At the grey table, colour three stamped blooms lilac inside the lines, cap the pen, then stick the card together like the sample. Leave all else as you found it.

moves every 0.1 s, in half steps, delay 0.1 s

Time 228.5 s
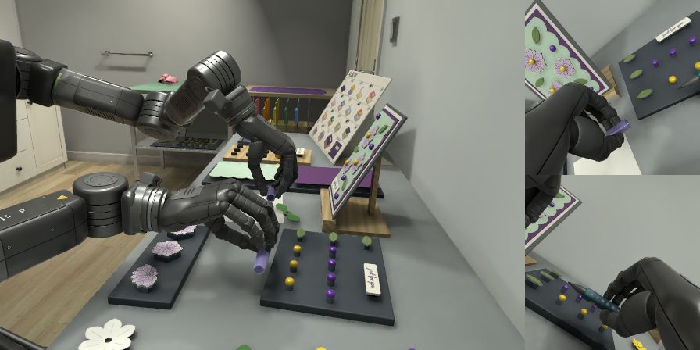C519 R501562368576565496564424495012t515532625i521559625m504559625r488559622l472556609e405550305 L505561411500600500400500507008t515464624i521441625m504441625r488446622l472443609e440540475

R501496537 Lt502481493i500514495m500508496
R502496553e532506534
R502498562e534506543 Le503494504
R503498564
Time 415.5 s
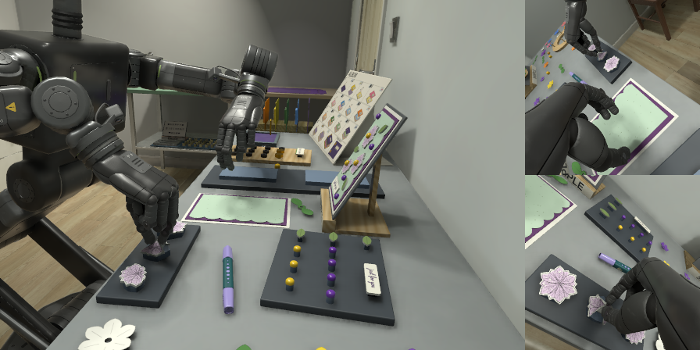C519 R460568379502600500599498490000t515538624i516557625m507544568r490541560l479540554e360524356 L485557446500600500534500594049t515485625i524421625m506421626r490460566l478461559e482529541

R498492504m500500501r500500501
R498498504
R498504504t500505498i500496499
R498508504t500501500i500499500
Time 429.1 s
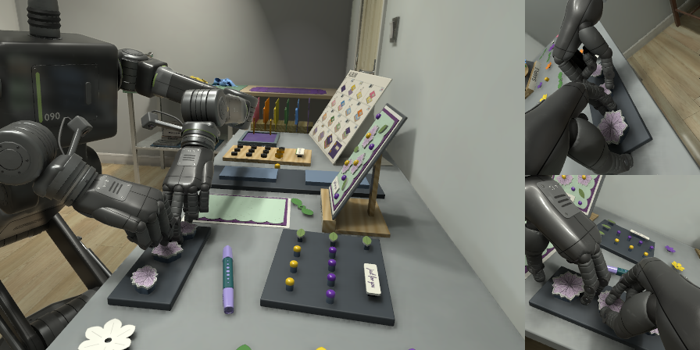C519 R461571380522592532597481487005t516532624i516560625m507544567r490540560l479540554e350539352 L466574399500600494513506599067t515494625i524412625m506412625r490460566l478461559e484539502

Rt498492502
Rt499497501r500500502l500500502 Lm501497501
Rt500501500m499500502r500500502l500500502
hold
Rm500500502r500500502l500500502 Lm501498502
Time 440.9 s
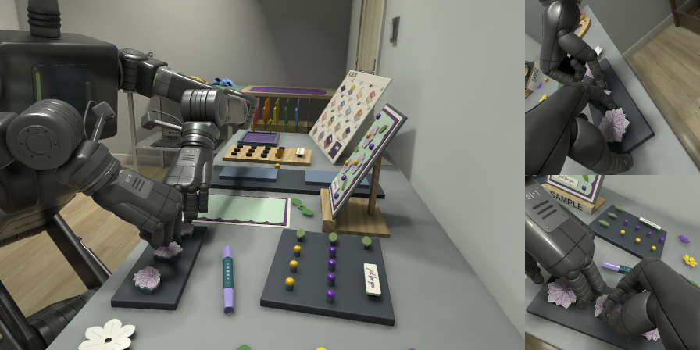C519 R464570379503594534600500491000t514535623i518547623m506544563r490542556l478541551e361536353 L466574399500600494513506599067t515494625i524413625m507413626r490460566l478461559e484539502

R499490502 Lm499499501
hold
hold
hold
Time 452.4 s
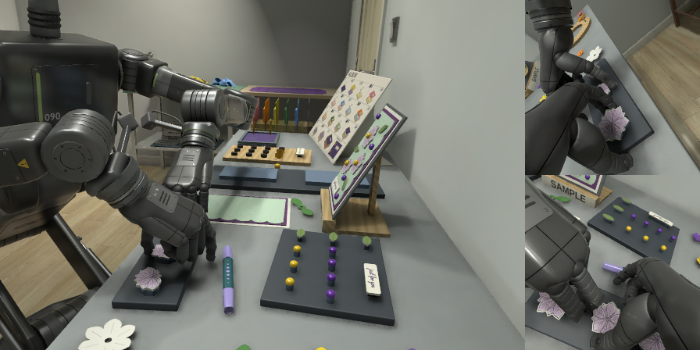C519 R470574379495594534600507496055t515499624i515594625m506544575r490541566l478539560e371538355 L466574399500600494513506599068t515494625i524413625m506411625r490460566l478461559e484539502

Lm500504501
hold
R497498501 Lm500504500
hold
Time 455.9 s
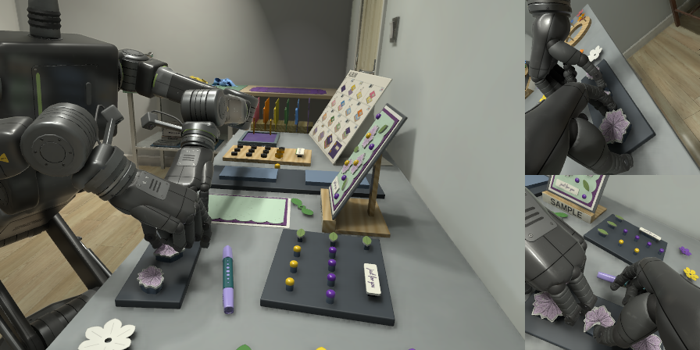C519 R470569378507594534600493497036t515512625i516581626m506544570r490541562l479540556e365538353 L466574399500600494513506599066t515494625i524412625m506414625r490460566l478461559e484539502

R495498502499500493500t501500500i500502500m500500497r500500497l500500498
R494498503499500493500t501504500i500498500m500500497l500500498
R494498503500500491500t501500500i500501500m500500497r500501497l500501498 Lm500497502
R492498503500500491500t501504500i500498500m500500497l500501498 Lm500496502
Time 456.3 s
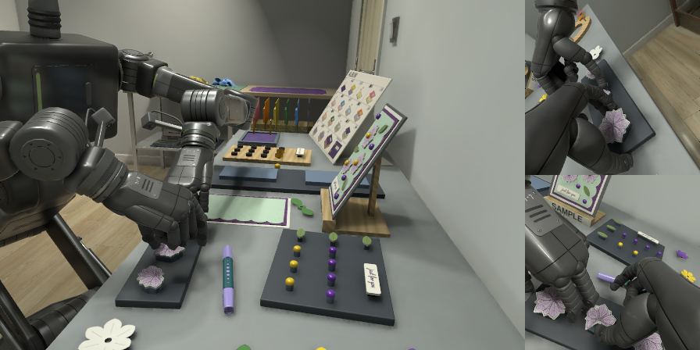C519 R469569378513593534599487497035t514513625i516581626m506544566r490541559l479540553e362539353 L466574399500600494513506599066t515494625i524412625m506414625r490460566l478461559e484539502

R494498503499500493500t501500500i500502500m500500497r500501498l500501498
R494496503499500493500t501504500i500498500m500501498r499501498
R495496502499500493500t501500500i500502500m500501498l500501499
R493498501501500494500t502503500i500498500m500501499r499501499 Lm501495502
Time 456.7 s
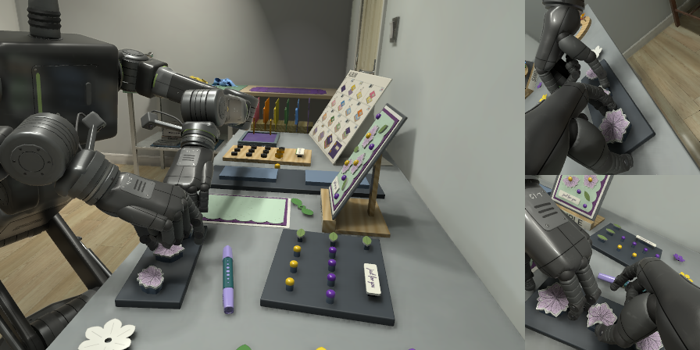C519 R468569378518593533598482497034t514514625i516581626m506545563r490542556l478541551e358540353 L466574399500600494513506599066t515494625i524412625m506414625r490460566l478461559e484539502

R492498503501500494500t501499500i500502500r500502499l500501499
Rt501502500i500498500r500501500 Lm501495501
R495498502t501498500i500502500r500501500
R494498503t502501500i500498500
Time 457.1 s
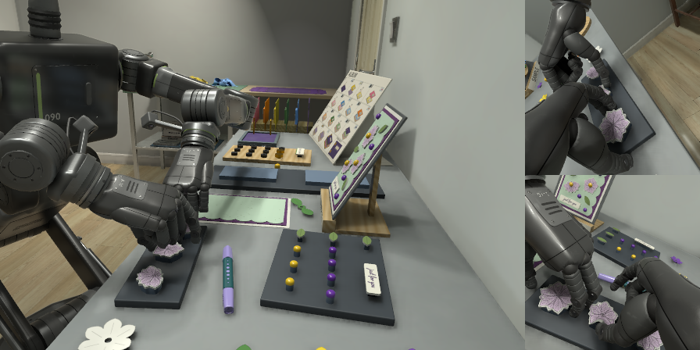C519 R467569378521592534598479497033t514515625i516581626m506545562r490543556l478542551e356540353 L466574399500600494513506599067t515494625i524412625m507413625r490460566l478461559e484539502

R494498503t502498500i500502500
R494498503t502501500i500498500
R494498503t502501500i500497500 Lm500496502
Rt502512498i500486498
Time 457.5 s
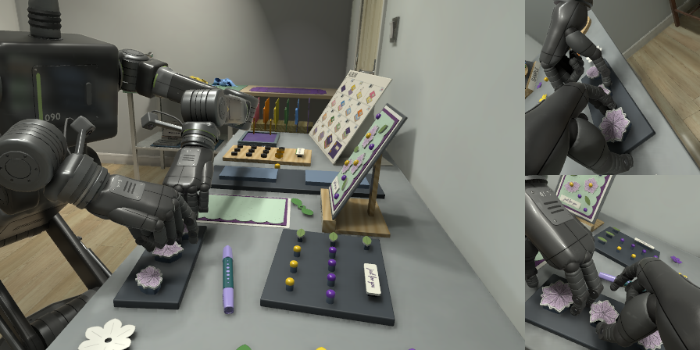C519 R466569378521592534598479497033t514516625i516581626m506545562r490543556l478542550e355540353 L466574399500600494513506599067t515494625i524412625m507412625r490460566l478461559e484539502

Rt501516497i501484497 Lm499496502
R500500500t501517497i501484497
Rt501513498i501489498
Rt500510498i500493498
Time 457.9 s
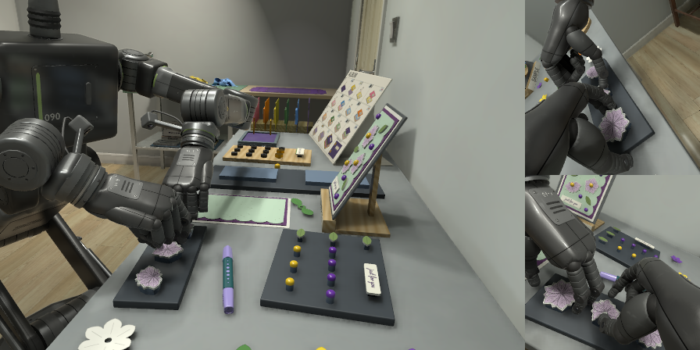C519 R465569378521592534598479497010t516529622i516563624m506545562r490543556l478542550e355540352 L465574399500600494513506599067t515494625i524412625m506412626r490460566l478461559e484539502

Rt500509499i500495499 Lm500497501
Rt500506499i500498500
Rt500501501i500503502m500499502r500499501l501499501
R502498501499500502500t500501500i500502501m500499503r500499502l501499503
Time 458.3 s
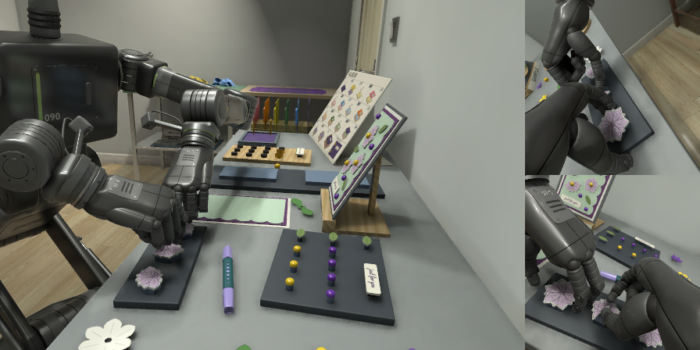C519 R465569378520592534598479497002t516535622i517558623m506545562r490543556l478542550e355540352 L466574399500600494513506599067t515494625i524412625m506411625r490460566l478461559e484539502

R500500500t499492502i498507502m500499509r500498507l501498507 Lm501498501
R499504502500500504500t499492502
R499504502500500504500t499491502l500499504 Lm501499501
R501506503499500506500t498493502r500500502l500500502
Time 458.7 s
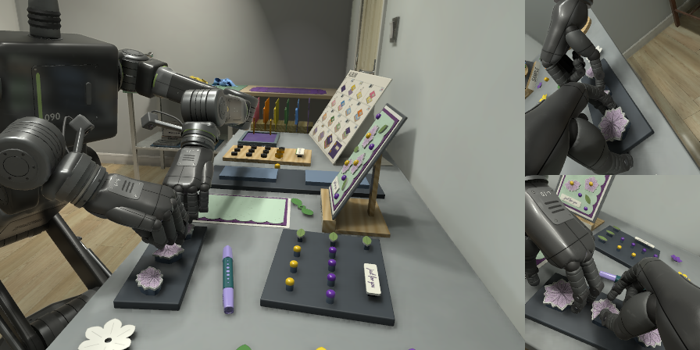C519 R465569378519592534598481497010t516529624i515565625m507544570r490541562l479540557e355540352 L466574399500600494513506599068t515494625i524412625m506411625r490460566l478461559e484539502

R501508503499500506500t498496501m500500502r500500502l500500502 Lm501500501
Rm500500502r500500502
Rt499504499m500500502
Rt499506499m500500502r500499501l501499501 Lm501500502
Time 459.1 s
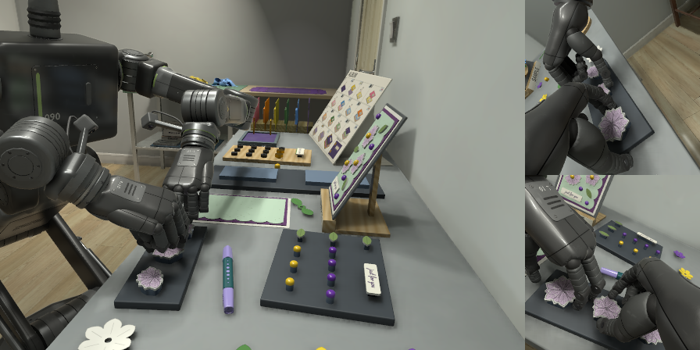C519 R465570378516593533599485497019t515521626i515566625m507544573r490541565l478540559e356540352 L466574399500600494513506599068t515494625i524412625m506411625r490460566l478461559e484539502

Rt500507499r500499501
Rt500508499 Lm501501502
R501496503t500509498 Lm501501501
R501494503t500509498
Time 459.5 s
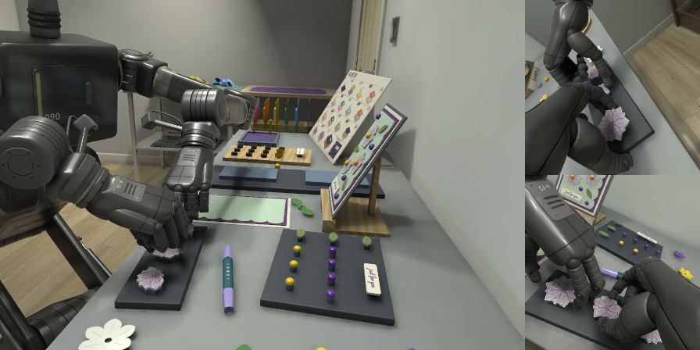C519 R465570378516593533599484497015t515525625i515566625m507544574r490540566l479539560e356539352 L466574399500600494513506599067t515494625i524412625m506412626r490460566l478461559e484539502

R504492502t500508498 Lm501501501
R504492502t500506499
R504492502 Lm500502501
R504492502
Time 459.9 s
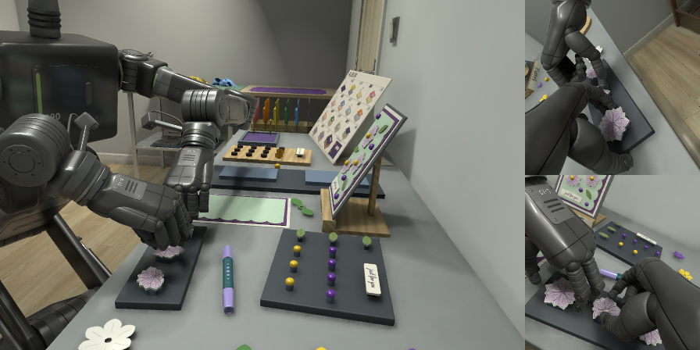C519 R465569378516593533599484497010t515530624i515566625m507544574r490540566l479539560e357539352 L466574399500600494513506599067t515494625i524412625m506412626r490460566l478461559e484539502

R504492502t500502500
R504494502
R504494502
Rt501503499
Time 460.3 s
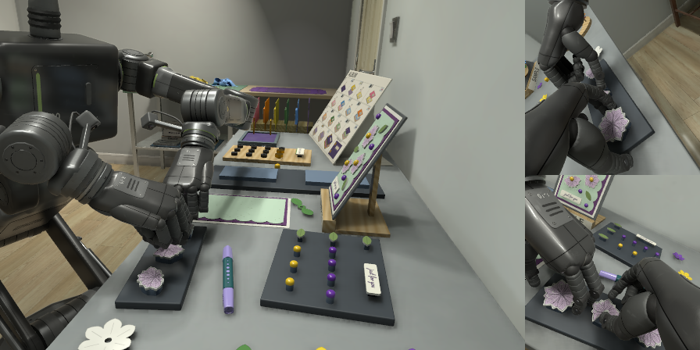C519 R466569378516593533599484497011t514529625i515566625m507544574r490540566l479539560e358539353 L466574399500600494513506599067t515494625i524412625m506412625r490460566l478461559e484539502

Lm501503501
hold
Lm501503500
Rt501502500i500497500
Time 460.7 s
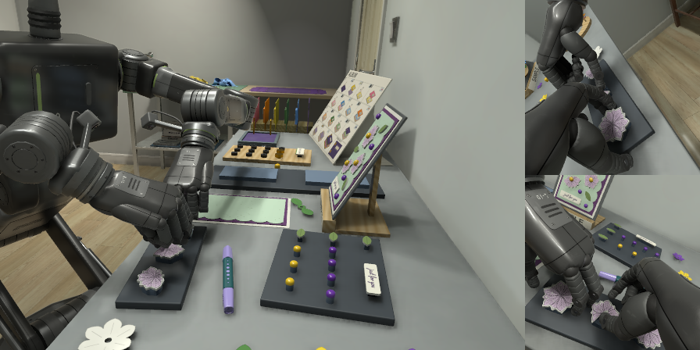C519 R466569378516593533599484497011t514529624i515566625m507544574r490540566l479539560e358539353 L466574399500600494513506599067t515494625i524412625m506412625r490460566l478461559e484539502

R499498502t501501500i501496500
R496498503i500495500
Rt500501500i500495500
R496498503i500496500 Lm501503501
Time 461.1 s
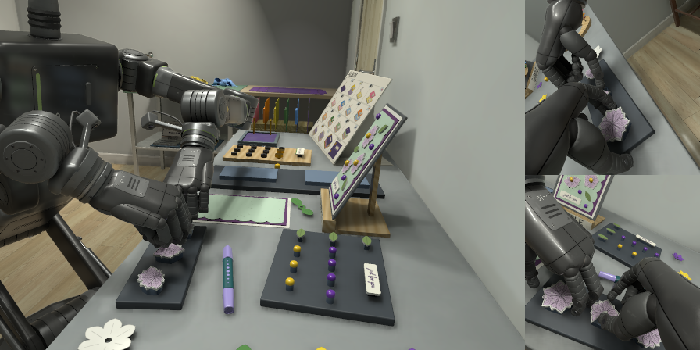C519 R466569378516593533599484497010t515528625i515562625m507544574r490540566l479539560e357539352 L466574399500600494513506599067t515494625i524412625m506412625r490460566l478461559e484539502

R496500503i501495500
Ri500495500
R497498501i500495500
R499498502i500495500 Li500501500
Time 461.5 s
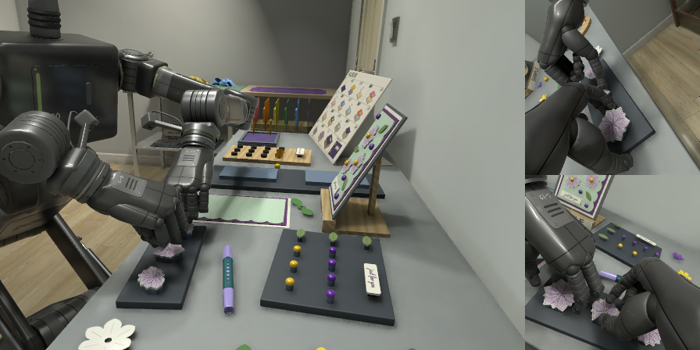C519 R465569378516593533599484497007t515527625i516556626m507544574r490540566l479539560e357539352 L466574399500600494513506599067t515494625i524413625m507413625r490460566l478461559e484539502

Rt500503500i501495500
Rt500509498i501494498m500500499l500500499 Lm500503502
Rt501517495i502488494m500500497r500500497l500500498
Rt502523492i503483490l501500497 Lm500502502
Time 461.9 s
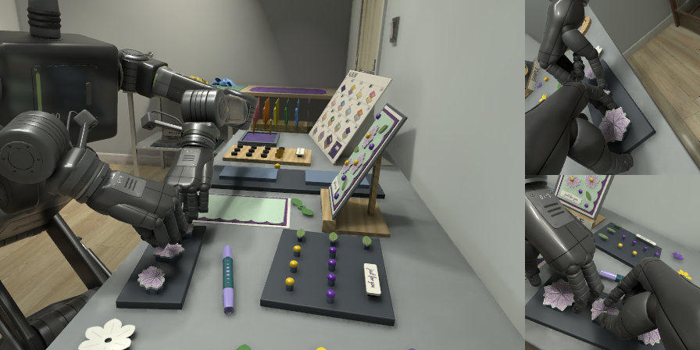C519 R465569378516593533599484497001t515531625i517549625m507544574r490540566l479539559e357539352 L466574399500600494513506599066t515494625i524413625m507413625r490460566l478461559e484539502

Rt502521492i503485492m500500497r500500497 Li500499500
Rt502521492m500500497r500500497l501501497
Rm500500497r500500497
Ri502485493m500500497l500500498
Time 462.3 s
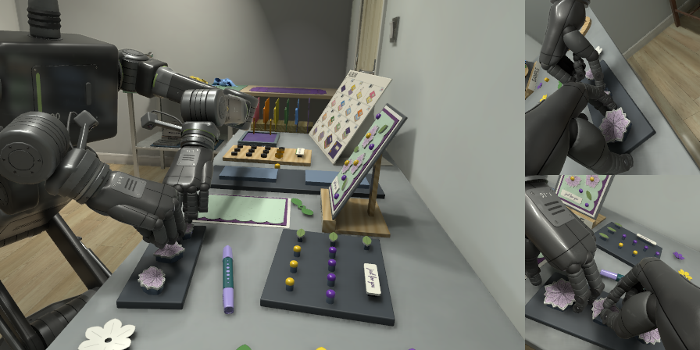C519 R465569379516593533599484497000t515534623i518547623m507544569r490540561l479540555e357539352 L466574399500600494513506599067t515494625i524412625m506413626r490460566l478461559e484539502

Rt503520493m500500497r500500497l500500498
Rm500500497l500500498 Lm501501501
Rt503521492i502484492m500500497r500501497l500501498 Lm501501500
R500498500500500500500
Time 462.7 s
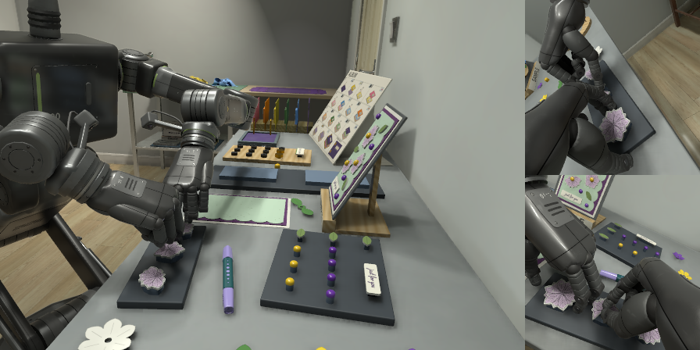C519 R465569379516593533599484497000t514536623i519542622m507544566r490540559l479540553e357539352 L466574399500600494513506599067t515494625i524412625m506413626r490460566l478461559e484539502

Rt503521493m500501498l500501498
R500498500
R500496500i502487493m500501498r500501499l500501499 Lm500502501
Ri503485493l500501499
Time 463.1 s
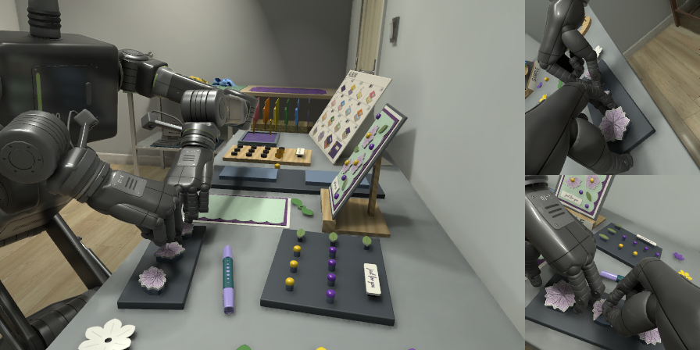C519 R465569379516593534599484497000t514538623i518543622m507545564r490541557l478541551e357539352 L466574399500600494513506599067t515494625i524412625m506412625r490460566l478461559e484539502

Rt504520492r499501499
Rt505521492i503485492r499501499
R500498500t505524491i503483490
Rr500501500
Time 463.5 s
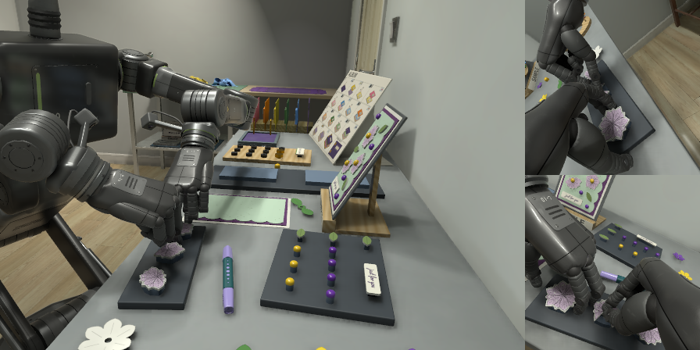C519 R465568379516593534599484497000t511537624i518543623m507545563r490542556l478542551e357539352 L466574399500600494513506599067t515494625i524412625m506412625r490460566l478461559e484539502

R500498500 Lm501503501
R500496500
R500494500i503482490
hold
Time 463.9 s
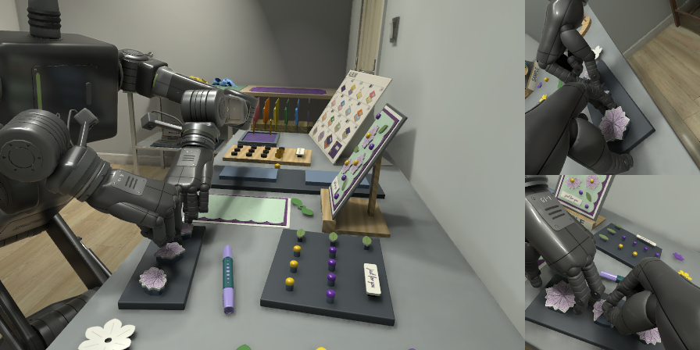C519 R465568379516593534599484497000t511538624i518543623m507545563r490543556l478542551e357539352 L466574399500600494513506599067t515494625i524412625m506412625r490460566l478461559e484539502

hold
R500492500 Lm501504502
hold
R502492501
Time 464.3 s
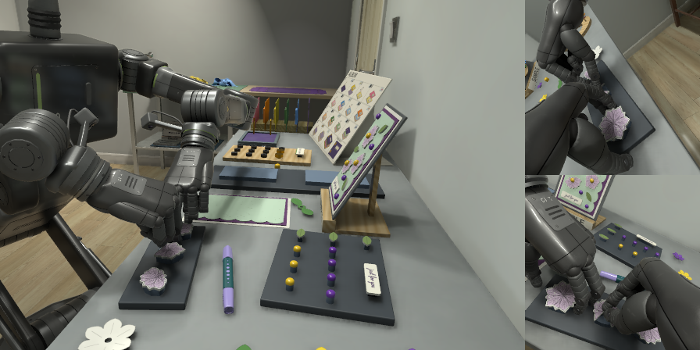C519 R465568379515593534599485497000t511538624i518543623m507545563r490543556l478542551e357539352 L466574399500600494513506599067t515494625i524412625m506412625r490460566l478461559e484539502

hold
Rt507524491
Lm500504500
hold
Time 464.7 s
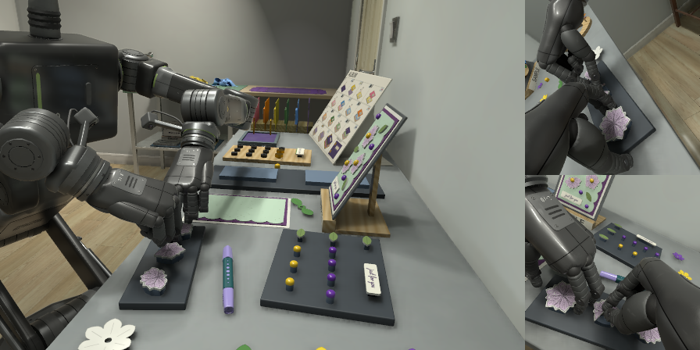C519 R465568379516593534599485497000t511538624i518543623m507545563r490543556l478542551e357539352 L466574399500600494513506599067t515494625i524412625m506412626r490460566l478461559e484539502

R501490503
hold
R502488501
hold
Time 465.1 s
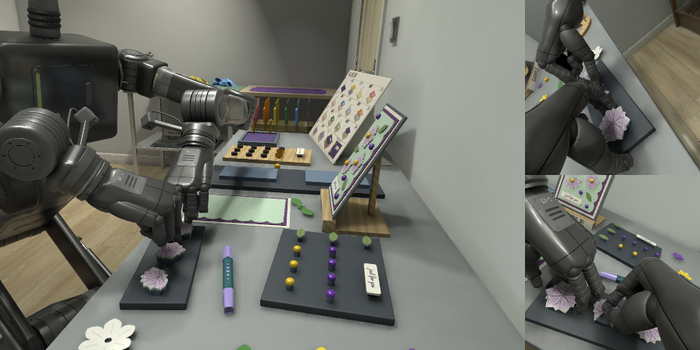C519 R465568379516593534599485497000t510538624i519542622m507545563r490543556l478542551e357539352 L466574399500600494513506599067t515494625i524412625m506412625r490460566l478461559e484539502

R500490500 Lm501504501
Rt507520493i502488494
Rt506514496i501493497m500500501r500500501l501500501
Rt506509498i500498499m500499503r500499502l501499502
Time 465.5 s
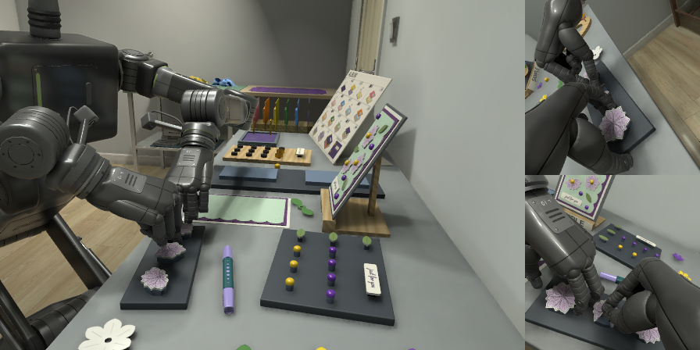C519 R465567379516593534599484497000t510538624i519542622m507545563r490543556l478542551e357539352 L466574399500600494513506599067t515494625i524412625m506412625r490460566l478461559e484539502

Rm500499504r500499503l501499503
Ri500498499m500499505r500499503l500499503
Rt505510497i500499499r500499503
Rt505507498i500501500 Lm501505500
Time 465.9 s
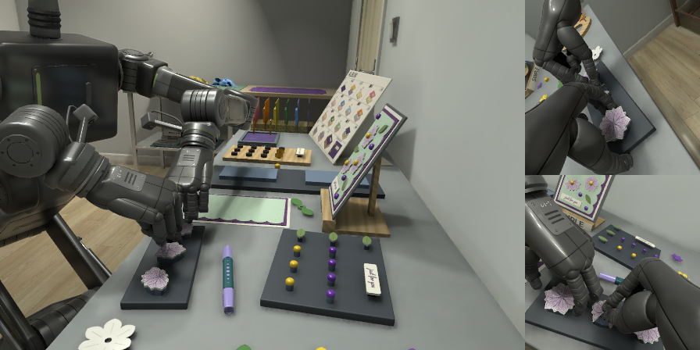C519 R465567378516593534599484497000t510536625i518542622m507544567r490542559l478540554e357538352 L466574399500600494513506599067t515494625i524412625m506412625r490460566l478461559e484539502

hold
Rt504507498i500502500
Rt504507498i501502500 Lm501504501
hold
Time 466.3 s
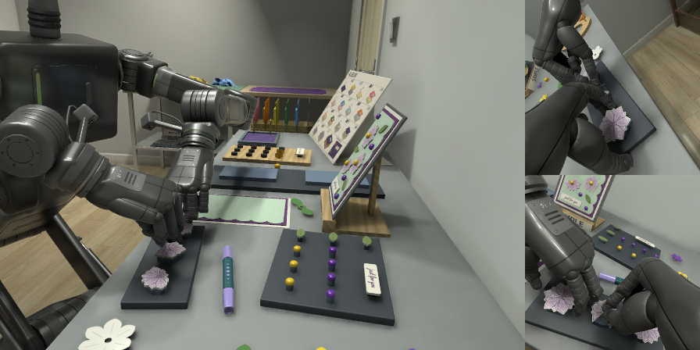C519 R465567378516593534599484497000t511535625i518542622m507544568r490541561l478540555e357538352 L466574399500600494513506599067t515494625i524412625m507413625r490460566l478461559e484539502

Ri501502500
Rt503506498i500502500 Lm500503501
Ri500503500
Ri500503500
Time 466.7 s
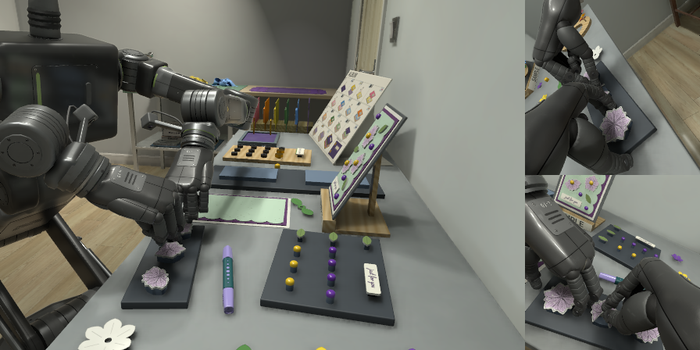C519 R465567379516593534599484497000t511536624i519542622m507544568r490541561l478540555e357538352 L466574399500600494513506599066t515494625i524412625m507414625r490460566l478461559e484539502

Ri500506502
Rt503505499i500503500 Lm500502501
R501496503i501503500
R501494503i501502500 Lm500501501
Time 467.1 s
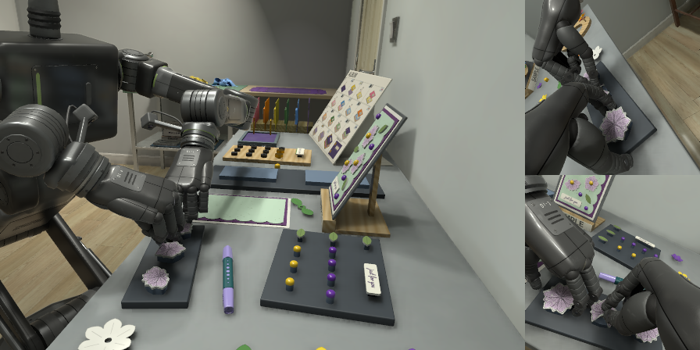C519 R465567378516593534599484497000t510536624i519543623m507544568r490541561l478540555e357538352 L466574399500600494513506599066t515494625i524412625m506414625r490460566l478461559e484539502

Ri501503500
Ri500503500
Ri500503500 Lm500500502
Ri500503500
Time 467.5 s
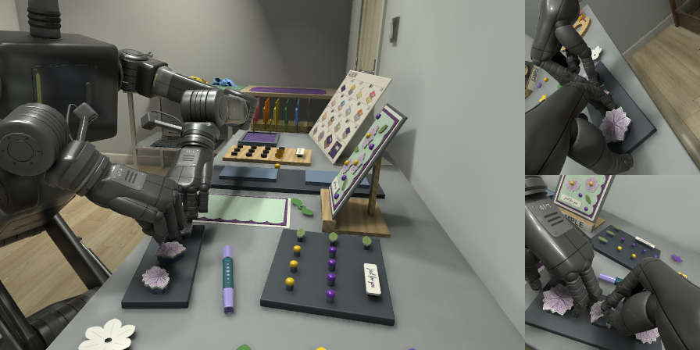C519 R465566379516593534599484497000t510536624i520543623m507544568r490541561l478540555e357538352 L466574399500600494513506599066t515494625i524412625m506414625r490460566l478461559e484539502

Rt503504499i501503500
R499498502500494500500t502501499i500506501l501500501 Lm501499502
R496498503500488500500t502492501i499518504m500500503r500500502 Lm501499501
R495498502499488502500t502482501i498530504m500500505r500499503l500500503
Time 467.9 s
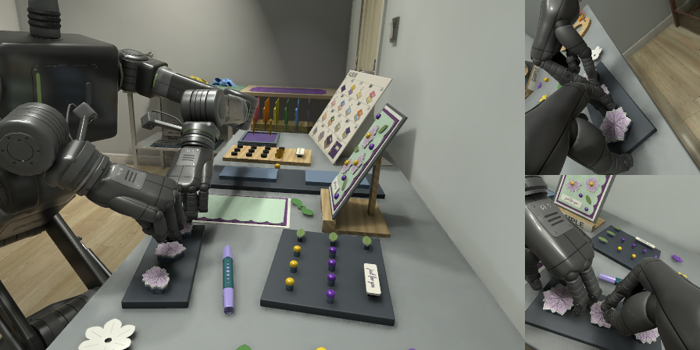C519 R465566379515593534599484499000t511536624i520543623m507544569r490541561l478540555e358538352 L466574399500600494513506599066t515494625i524412625m506414625r490460566l478461559e484539502

R496496503501492503500t502481501i498531502m500500505r500498503 Lm500498501
R499494502500498504500t501487500i498523500r500499503
R499498502500500509500i498510498l500500502
R499500502499500511500t501499500i498502499 Lm500497501
